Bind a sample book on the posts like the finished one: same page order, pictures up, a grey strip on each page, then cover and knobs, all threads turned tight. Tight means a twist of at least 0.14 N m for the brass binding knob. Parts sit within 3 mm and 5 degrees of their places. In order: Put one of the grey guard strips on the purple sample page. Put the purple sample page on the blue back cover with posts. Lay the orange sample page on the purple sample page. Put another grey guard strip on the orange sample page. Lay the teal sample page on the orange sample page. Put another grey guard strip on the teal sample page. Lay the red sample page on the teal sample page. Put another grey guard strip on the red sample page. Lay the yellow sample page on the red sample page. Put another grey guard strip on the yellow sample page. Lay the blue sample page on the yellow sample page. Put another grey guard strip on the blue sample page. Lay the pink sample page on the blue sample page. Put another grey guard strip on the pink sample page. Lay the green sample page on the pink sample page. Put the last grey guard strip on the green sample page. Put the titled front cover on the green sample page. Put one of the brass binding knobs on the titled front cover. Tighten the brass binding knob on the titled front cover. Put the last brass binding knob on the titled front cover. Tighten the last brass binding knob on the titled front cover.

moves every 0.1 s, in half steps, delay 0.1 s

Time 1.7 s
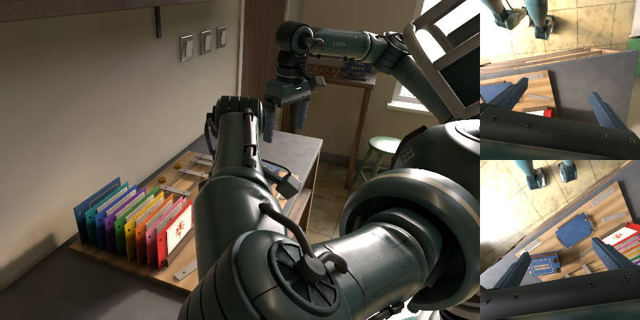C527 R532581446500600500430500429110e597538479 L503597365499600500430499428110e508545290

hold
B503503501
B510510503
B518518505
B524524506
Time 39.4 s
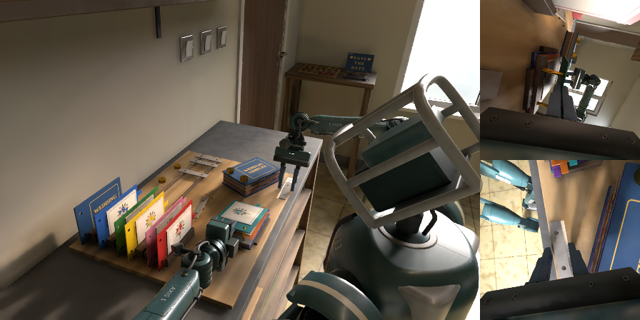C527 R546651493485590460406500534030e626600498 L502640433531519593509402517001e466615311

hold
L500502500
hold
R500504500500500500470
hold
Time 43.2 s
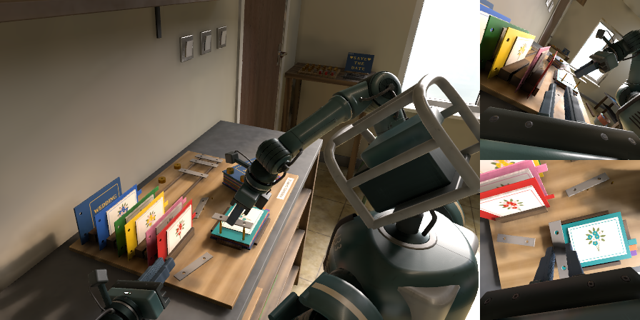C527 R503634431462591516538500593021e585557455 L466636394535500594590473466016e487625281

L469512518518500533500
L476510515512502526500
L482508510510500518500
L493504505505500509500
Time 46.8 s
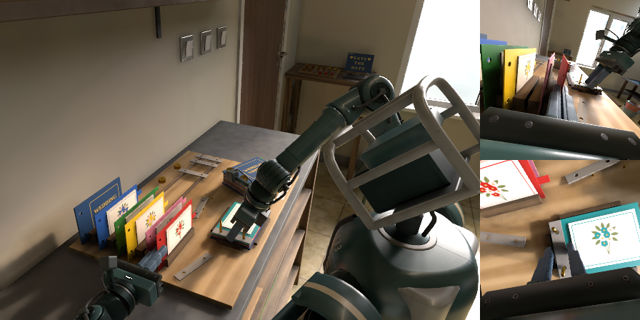C527 R503646431461591517538499593026e582559454 L462638406536497593593502464001e477620291

R497440520e526490518 L504428501498500498500
R494434540 L509412505495500493500
R492458572502498502500 L521434511490498482500
R490492598501498504500 L530472516486498472500
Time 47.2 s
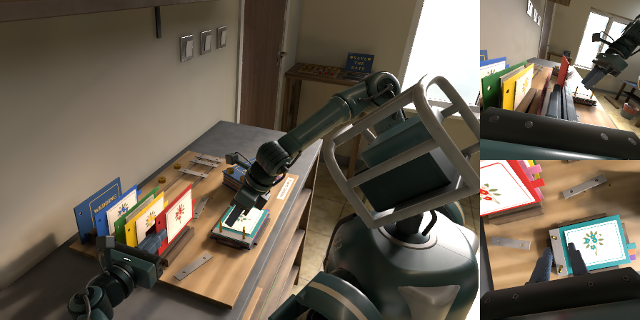C527 R502633437460590516537500593030e588558460 L464623407536498593593498464001e479618290

R489506607 L536494519484498467500
R488506609501500504500 L538504518485496465500
R485508607 L536506517483496465500
R480508608501500504500 L536508517482498467500
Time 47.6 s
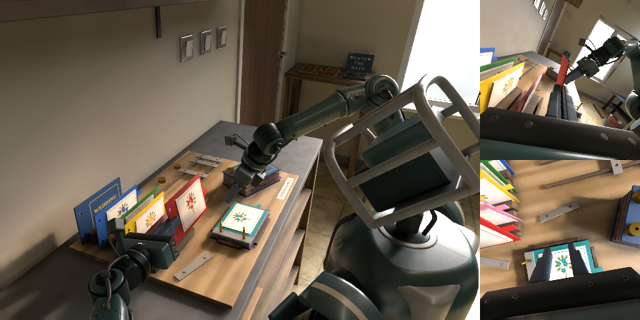C527 R500634461458589517537500593030e592565472 L471621411533500594590470469001e479618289

R475508607501500504500e501532535 L538506520482498467500
R467506602501500504500e490534529 L538506518482498467500
R456506597503500505500 L536506517484498467500
R446510595503502505500 L536506519482498467500
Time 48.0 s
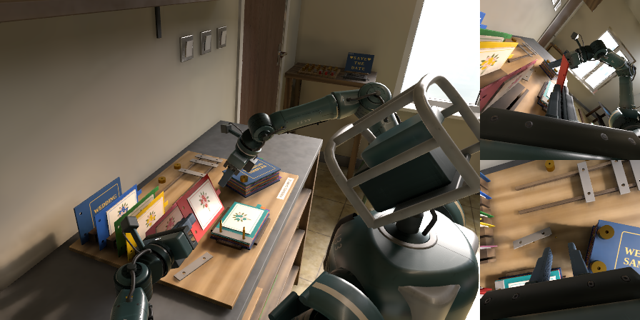C527 R495636481456588517536500593030e591571478 L479622415532504595582448475001e478618290

R435510586503500507500 L538506518482498467500
R426508578 L538506518482496467500
R419508573501500506500 L538508518482496467500
R420510567503500507500 L536506517482498467500
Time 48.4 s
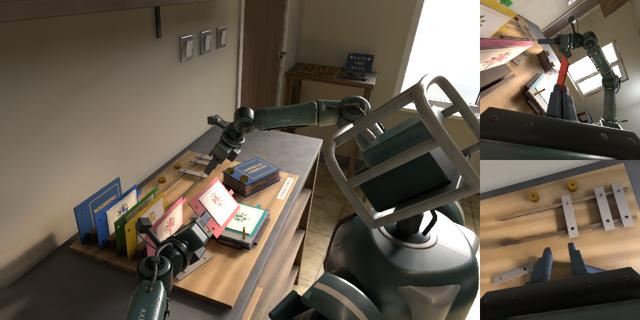C527 R482638501454587518536500593030e581583482 L487624419531508595566427484001e476615293

R443520546 L536506517482498467500
R468526524 L538506518484498467500
R485516508 L538506518484496467500
L534510519482496467500
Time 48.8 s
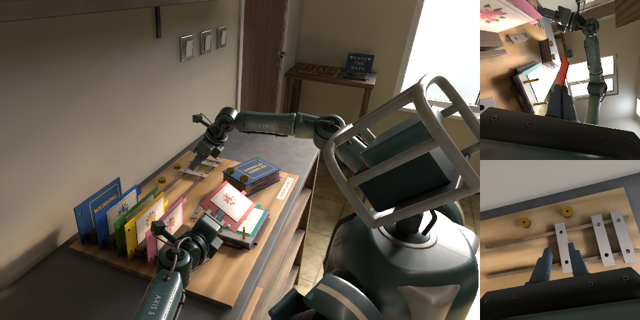C527 R469643512452585519537500593030e567596479 L496625424532512594543410497001e473610299

R498500498500500502500 L527516524482496467500
L520522527484496467500
L514528530484494469500
L506532529486492472500
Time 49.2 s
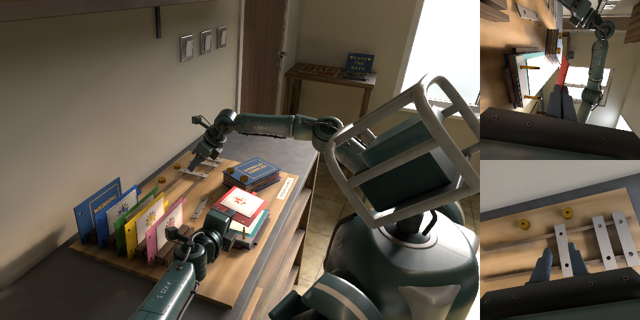C527 R469644512451585519536500593030e567596479 L501629429532516593519402510001e469608307

L503534519492496483500
L501532506497498493500
L500518502
L500506500
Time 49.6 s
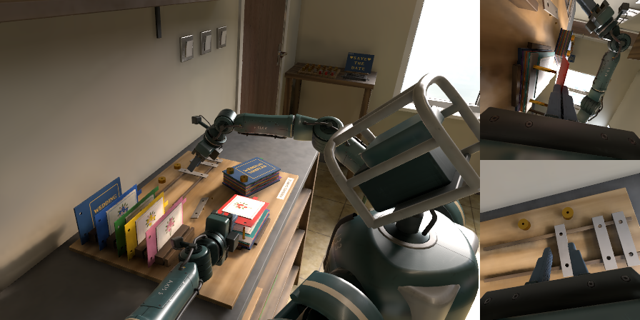C527 R469643512451585519536500593030e567596479 L502636433531518593508402516001e467612310

hold
hold
R501512504498502498500 L498506500
R501526508499502496500 L496510499502502498500
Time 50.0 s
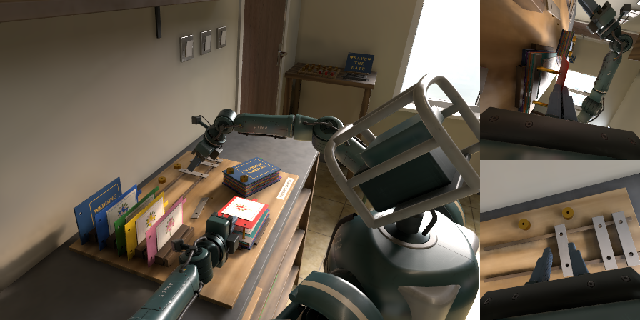C527 R469644512451585519537500593030e567595479 L502637433531518593508402516001e467613310

R499530508499502496500 L496514499
R499526504 L498516500
R502514502 L500514500
L500510500
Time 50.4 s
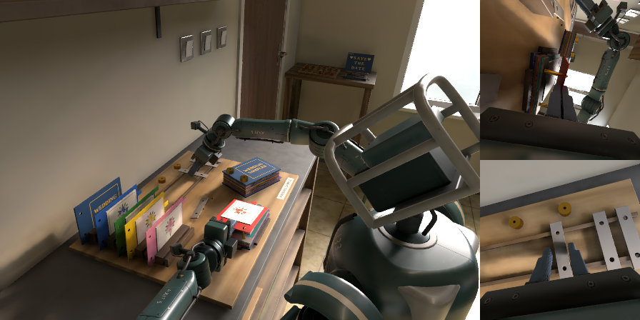C527 R469650513453586519538500593030e566599479 L501640433532517593508401515001e466618310

L500506500
hold
hold
R500500500500500500470
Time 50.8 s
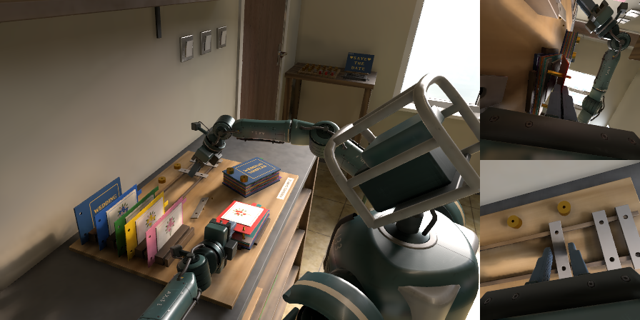C527 R469650513453586519538500593030e566599479 L501641433532517593508401515001e466618310

hold
hold
hold
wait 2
R500482498 L500500500500500500528
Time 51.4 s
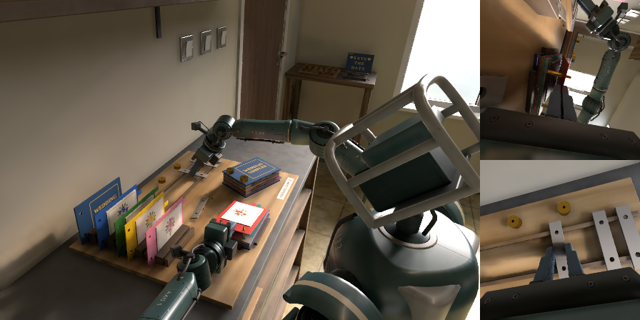C527 R469650513453586519538500593021e566599479 L501641433532517593508401515001e466618310

R503464490
R516460460
R530470430e546434505 L500500498
R539480413e551428499 L496498487
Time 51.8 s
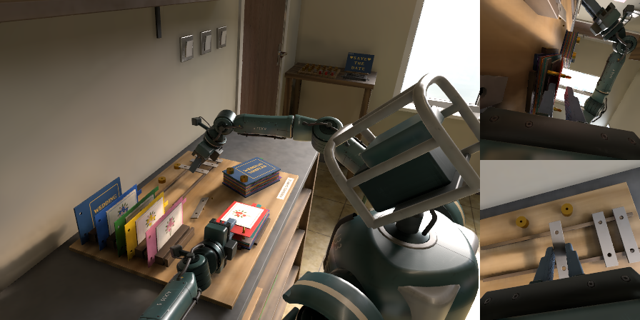C527 R471643507453586519538500593021e571590479 L501641433532517593508401515027e466618310

R540486407e546434492 L491496477
R540488407e538442485 L488492468
R540488407 L485492462500500502487
R540488405500500500500 L477490446503500508500
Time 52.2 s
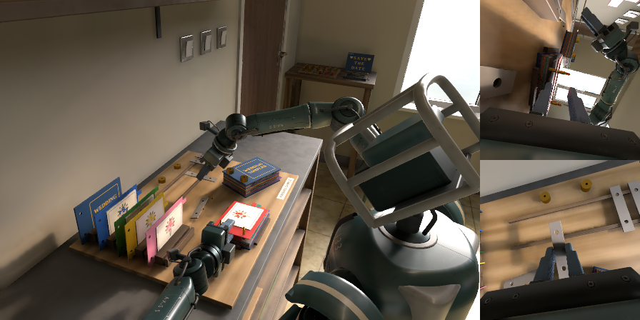C527 R480639487453586519538500592021e580576476 L499640427532517593508401515029e470615302

R540488405 L471486433508502515500
R540488405 L469486433513504524500
R540488407 L470488441516506531500
R540488407e516456456 L469488445518506533500e552544445
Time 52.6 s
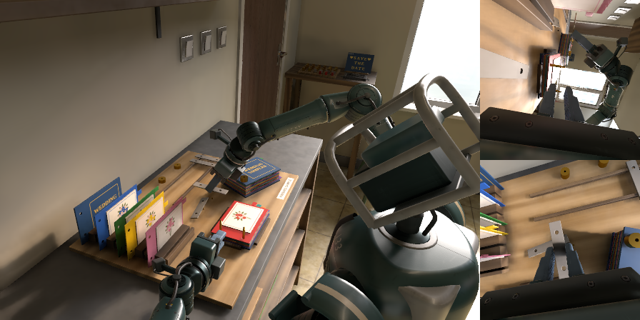C527 R487637469452586520538500592021e584568471 L494637415531515594519402509016e479618289

R538488406500500500500 L468486443518506533500e551532453
R540488407 L468488443518506533500
R540488407 L469486445518506533500
R537490410 L469486447518504533500
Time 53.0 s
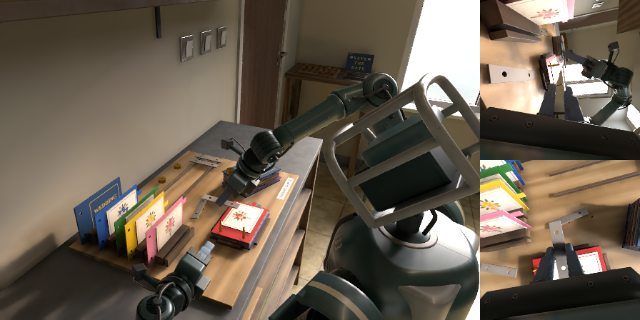C527 R496634448452585520538500592021e587559461 L487635402532511594543410496016e490626279

R532492420 L467488451518504533500
R521506449 L463492462518504533500
R509520477500500500500 L457496476518504533500
R503518492 L451500491518504531500
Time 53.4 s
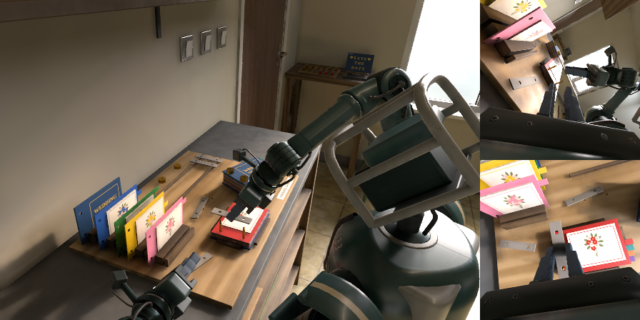C527 R503633431452585520538500592021e588553451 L479632391533507594566427482016e497632274

L447504503518504531500
L441508516518502533500
L437512527518500533500
L435512533518500533500
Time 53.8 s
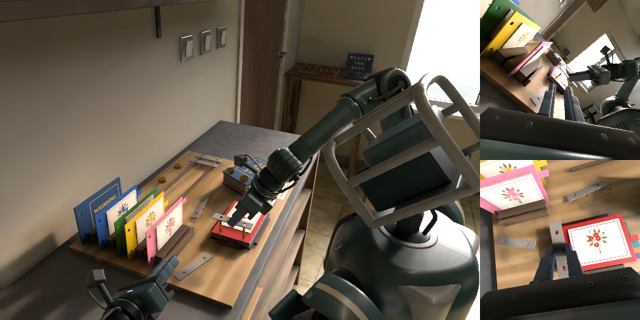C527 R503635431452585520538500592021e588553451 L469633392534503594579445473016e492629278

L435512533518500533500
Re500502500 L435514533518500533500e446464555
L435514533518500533500
L432516535519502535500
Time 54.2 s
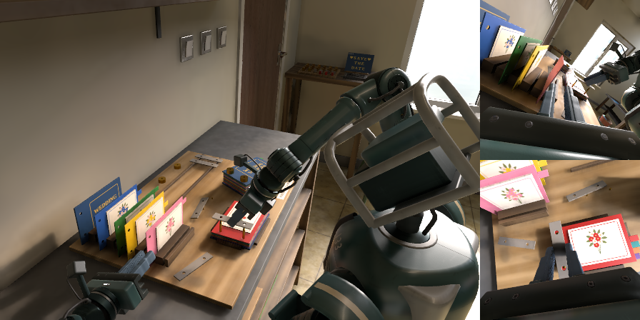C527 R503635431452585520538500592021e588554451 L453636399535500594590472467016e477619292

L437512533518502533500
L450508523514500526500
L467506516510500518500
L485504508
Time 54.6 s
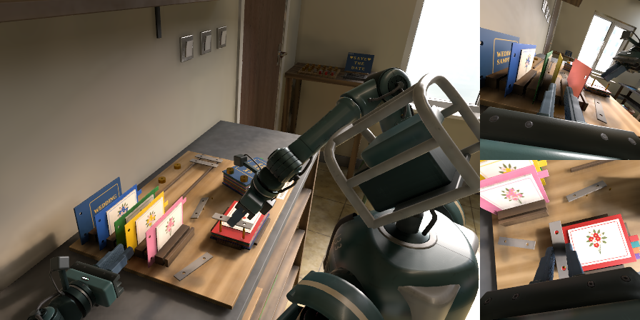C527 R503635431452585520538500592021e588554451 L442639405537497593593495463016e470618302

L495502503502498502500
hold
hold
R498506500 L503500508
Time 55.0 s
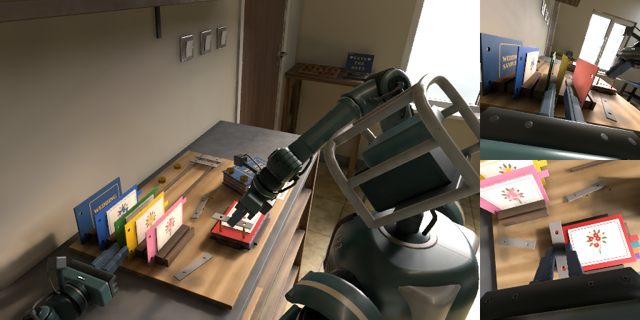C527 R503635431452585520538500592021e588554451 L439639406536496593593500464016e469618304

R498512500 L508498517500500502500
R500514500 L512498526500498502500
R502514500e493506505 L514500530500498502500
R500512500e492508513 L512500530502498502500
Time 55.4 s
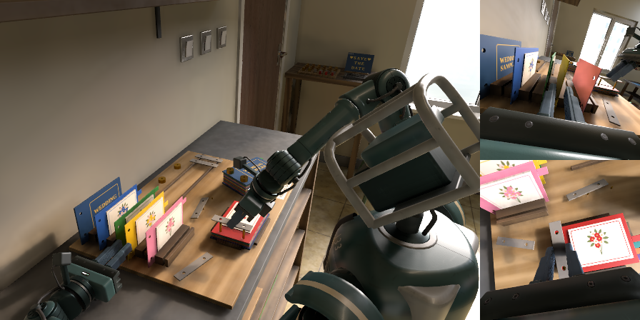C527 R503637431452585520538500592021e587554451 L441639410535497593594501465016e468618305

R500510500e492508513 L509500523
Re497506508 L505500511500500502500
hold
hold
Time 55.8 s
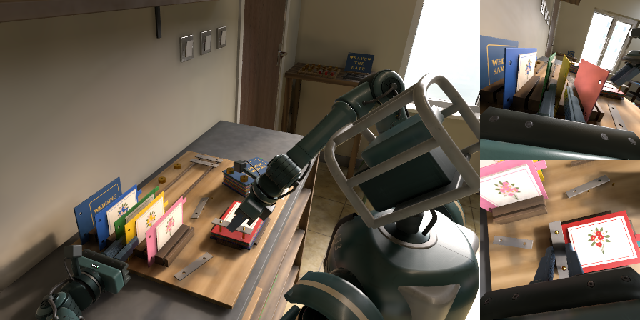C527 R503639431452585520538500592021e586555453 L443639414535497594594502465016e468618307

L500500500500500500484
hold
hold
hold
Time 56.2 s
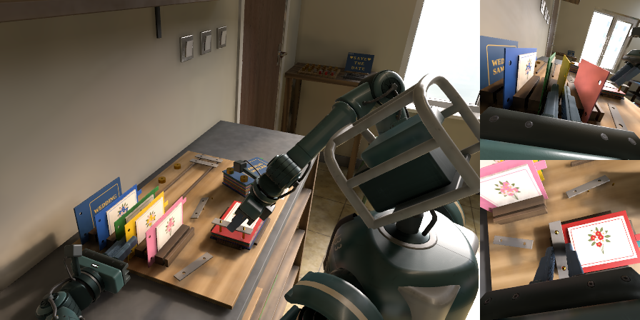C527 R503639431452585520538500592021e586556453 L443639414535497594594502465002e468618307

hold
hold
R500512500
R500522500
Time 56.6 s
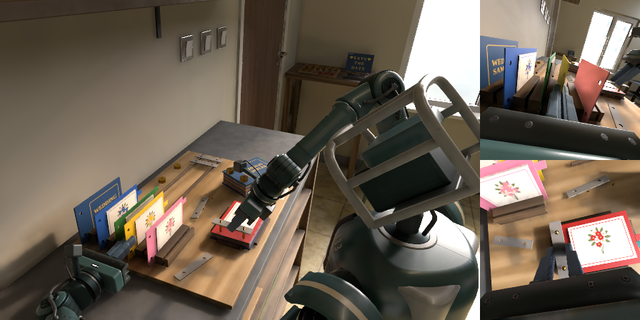C527 R503640431452585520538500592021e585556453 L443639414535497594594502465001e468618307

R500528500
R500524500
R500516500
R500506498500498500510 L500496500
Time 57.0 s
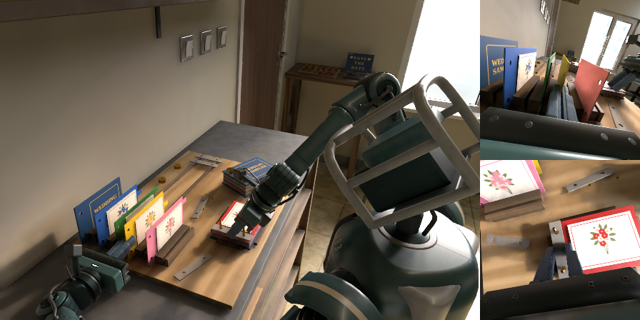C527 R503645431452585520538500592021e583556452 L443639414535497594594502465001e468618307

R500500498500500500505 L498478500
L498454500e505482493
R500500502500500500500 L500426500e508472489
R500496502 L500402500
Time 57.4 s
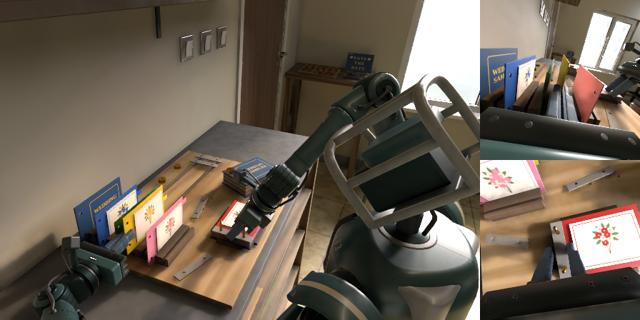C527 R503645431452585520538500592026e583556451 L443632414535497594594502465001e468616306

R500480500 L502390500
R499460504500500500504 L506396501498498498500
R495444523502500502500 L525422506492498487500
R487442547 L543454510488498474500
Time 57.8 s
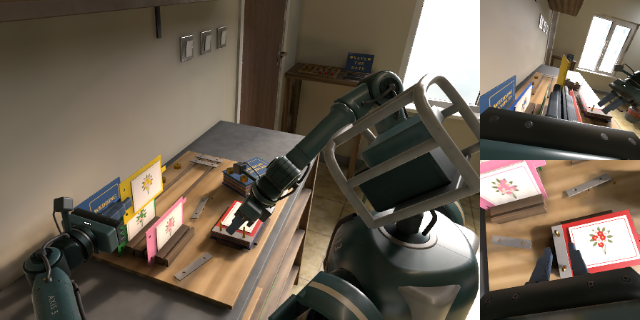C527 R503637433451585520538500593030e587556455 L445608415534498594594497466001e471610303

R479466574500500502500 L553486512484498467500
R472494595502500502500 L555510510483498465500
R471508603501500504500 L555518510483498465500
R473508605501500504500e509530548 L557518510483498465500
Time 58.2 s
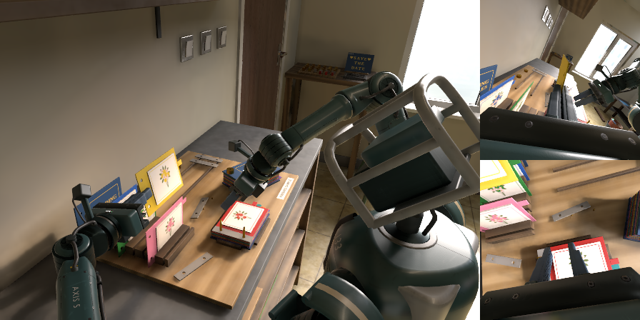C527 R497633452450584521538500593030e590561466 L457608417532501595590470470001e473610298

R473506605501500504500e506532543 L559518512482498467500
R471506605501500504500e504534543 L557518510482498467500
R471508605501498504500 L555518510483498465500
R473506605503498505500 L557516512483498465500
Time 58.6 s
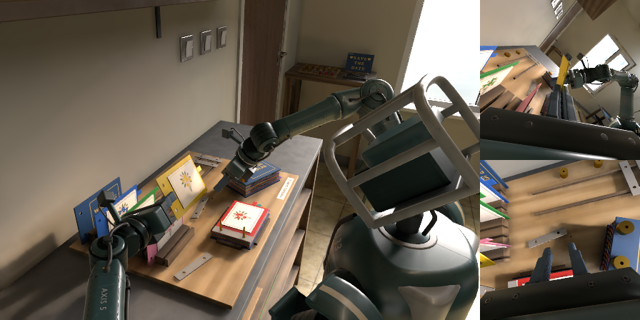C527 R491635475447582521537500593030e591569476 L469612420531505595579444477001e475610296

R473506605503500505500 L557518512482498467500e500504498
R471506603501500504500 L557516510482498467500
R471508603501500504500 L555518510483498465500
R473506605501500504500 L557516510483498465500
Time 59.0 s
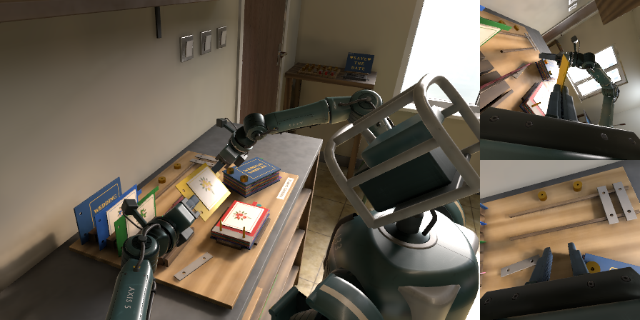C527 R485637498445581521537500593030e589579484 L482616422531509595562423487001e475610296

R473506605501500504500 L557518510482498467500
R471506603503500505500 L557518510482498467500
R469506603503500505500 L555518512483498465500
R472508597503500505500 L551522513483498465500
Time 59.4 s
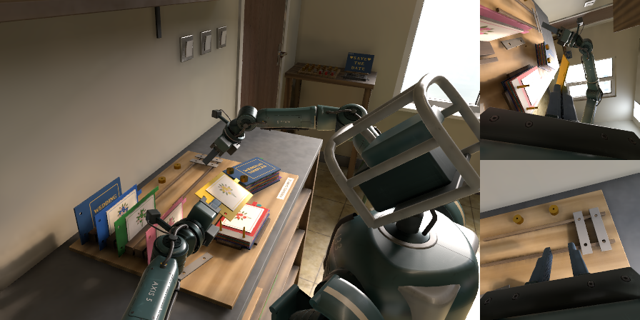C527 R479639521443579522536500593030e582592488 L494619425532513594540409499001e474606299

R480518570 L542532518485496465500
R488524539 L531540523484496467500
R494516515 L518552527486496468500
L506556529490496470500
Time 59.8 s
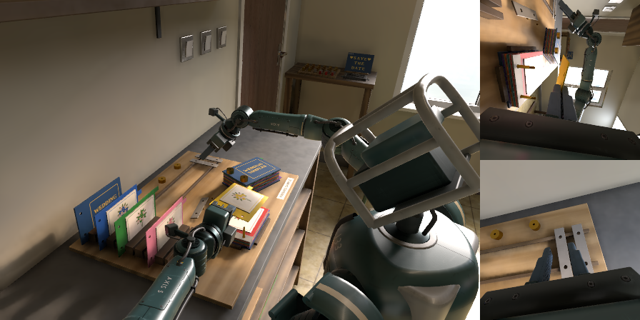C527 R477643532442578523536500593030e576600487 L501628430533515593516402510001e469608306

L499550518495496481500
L499538508
L500520502
L500506500500500500500
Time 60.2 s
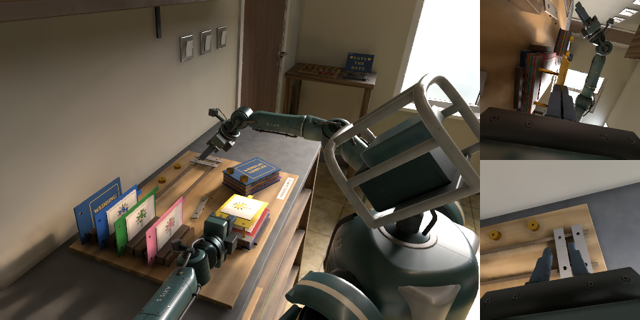C527 R477643532442578523536500593030e576600487 L501637433532515594507401513001e467617310

hold
hold
R500514500498502498500 L502504500
R502528500 L504510501
R500532498498502498500 L504514501
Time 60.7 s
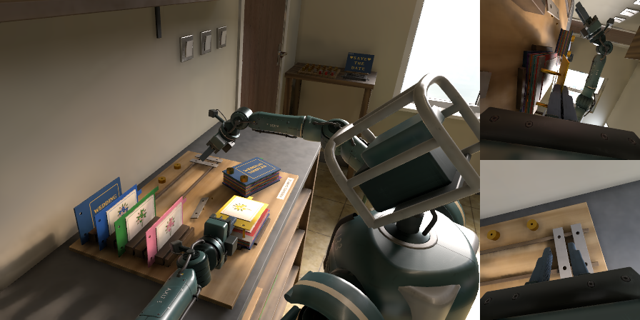C527 R477646532443579523537500593030e576601487 L502638433532515594507401513001e467618310

R500526500 L502514500
R500516498 L500512498
L498508500500498500500
L500504500
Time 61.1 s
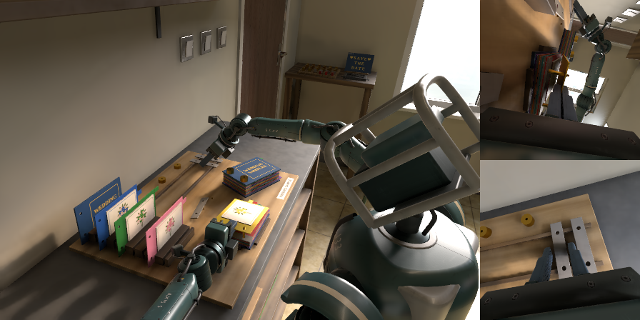C527 R477649532443579523538500593030e576602488 L502640433532515594507401513001e466620310

hold
hold
R500500500500500500470
hold
hold
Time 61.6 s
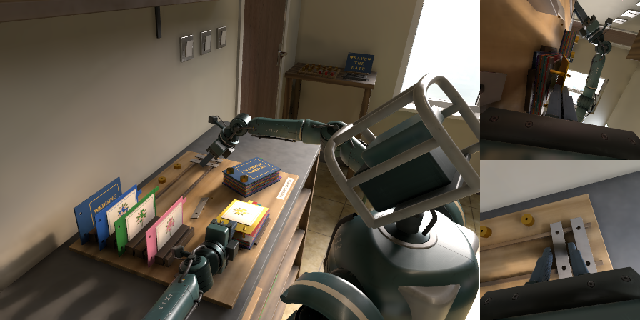C527 R477649532443579523538500593025e576602488 L502641433531515594507401513001e466620310

hold
hold
hold
R500480500 L500500500500500500522
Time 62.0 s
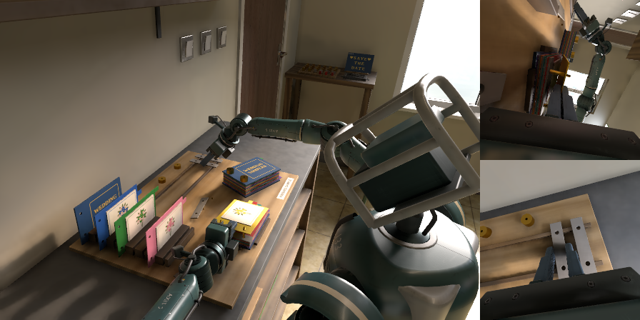C527 R477649532443579523538500593021e576602488 L502641433531515594507401513001e466620310

R501460494
R506440475
R513432451e529438494 L498500498
R521448426 L496498487
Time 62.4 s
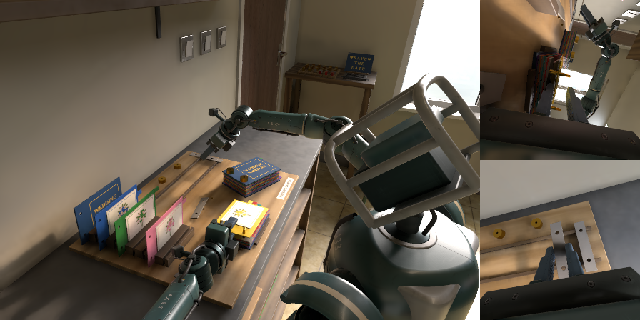C527 R478638526443579523538500593021e579594487 L502641433531515594507401513023e466620310

R527474407 L492496475
R529490399 L489494466
R529490397 L485494462500502500493
R527492399 L479492447505502507500
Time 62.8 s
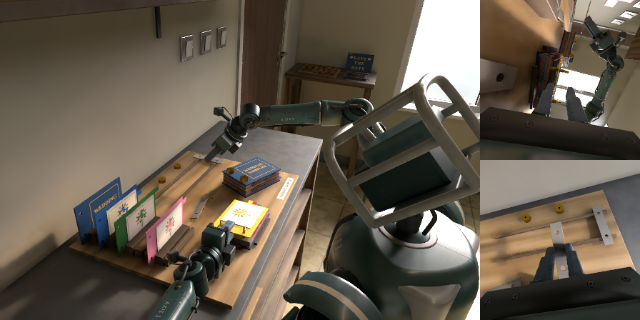C527 R484633505443579524538500592021e589581485 L499640426532515594507401513020e470618302

R527494397e524464485 L471488433508502517500
R527494397e520470485 L469486433512504526500
R527492399e514464476 L468486441514506530500
R527492397e509460467 L467488445516504533500
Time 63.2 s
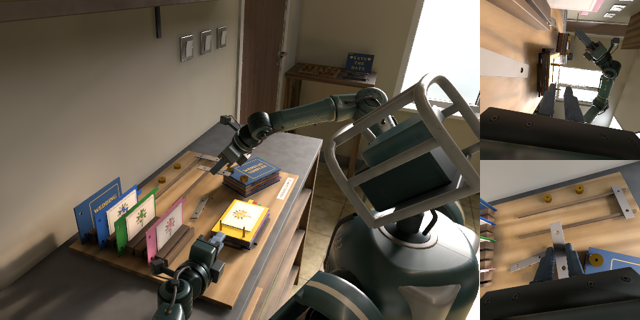C527 R490632483443579523538500593021e593572480 L493637412532513594525403505016e482621286

R527492399e505460464 L467488445518504533500
R527492399e501462462 L467488445518506533500
R526492401500500500500e500462458 L467486445516506533500
R527494399e498464455 L467488447516504533500
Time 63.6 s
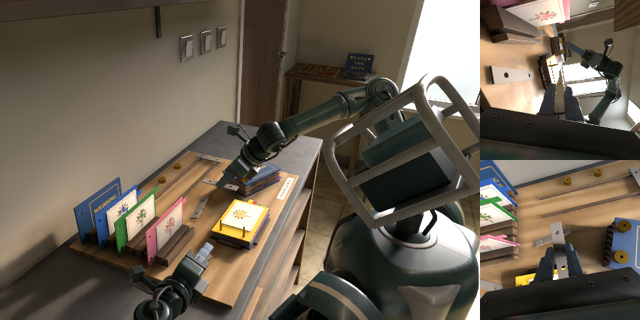C527 R495629460443578524538500593021e594564471 L486634399533509594548413492016e493629277

R527492399e495466453 L464488452518504533500
R527492399e493466449 L455492463518504533500
R526496405 L447496478516504533500
R521510424 L436500497516504533500
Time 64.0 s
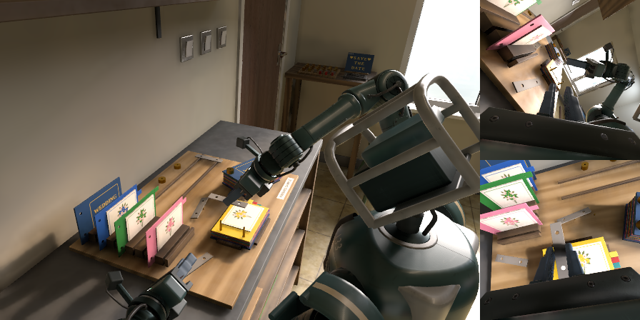C527 R500628441442578524538500592021e593558463 L478633391533506594565427482016e497632274

R514524447 L425504514518502533500e451464529
R506532473 L413510528518502533500e435446545
R503532490 L408512539518502533500
R502520498 L402512547518500533500
